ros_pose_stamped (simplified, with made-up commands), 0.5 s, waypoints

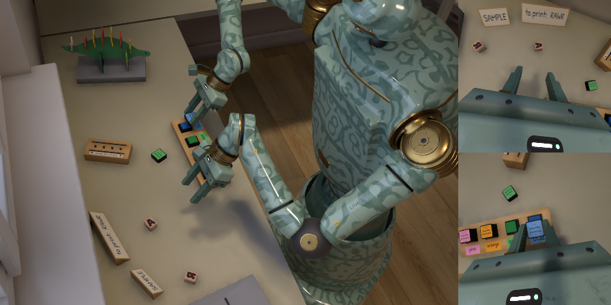R 449 -268 70, 58 3 -82, 4 -100 0, 33. L 540 12 114, 58 4 -81, 5 -100 -1, 49. Base. Camera 777 718 1147, -27 -58 -76, -93 35 6
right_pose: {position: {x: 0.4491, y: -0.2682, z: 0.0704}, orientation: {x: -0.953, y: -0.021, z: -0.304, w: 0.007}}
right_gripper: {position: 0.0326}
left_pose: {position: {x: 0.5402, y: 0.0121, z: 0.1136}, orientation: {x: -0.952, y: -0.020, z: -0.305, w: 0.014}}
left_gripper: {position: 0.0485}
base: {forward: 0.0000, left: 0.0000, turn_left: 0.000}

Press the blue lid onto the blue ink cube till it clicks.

right_pose: {position: {x: 0.4672, y: -0.2683, z: 0.0587}, orientation: {x: -0.952, y: -0.020, z: -0.304, w: 0.007}}
right_gripper: {position: 0.0005}
left_pose: {position: {x: 0.5403, y: 0.0121, z: 0.1135}, orientation: {x: -0.952, y: -0.020, z: -0.305, w: 0.014}}
base: {forward: 0.0000, left: 0.0001, turn_left: 0.000}
